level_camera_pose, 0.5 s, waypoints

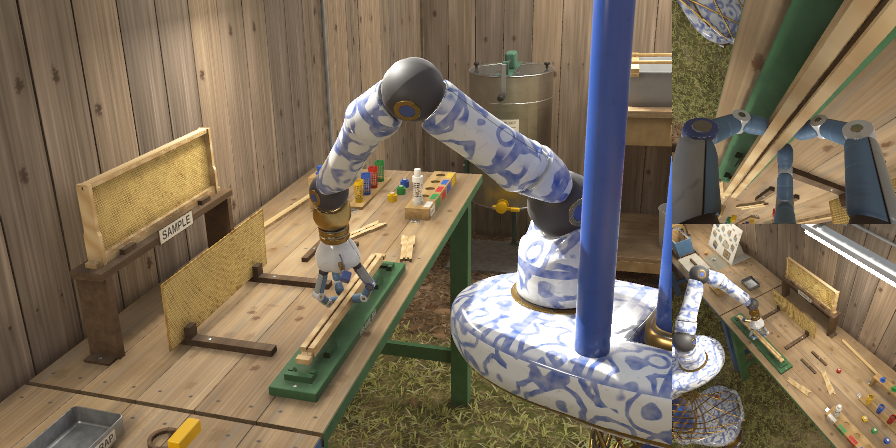R -25 675 1385, 5 98 17, -94 -1 34, 27, tips 0 -27 133, 15 11 132, -16 11 131. Base. Camera 726, -2 35 94, 100 6 0
R494669596505598517406499534027t500500500i500500500m500500500 B500500500

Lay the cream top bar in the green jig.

R494671596504598517406498534012t500509496i500492498m500493498
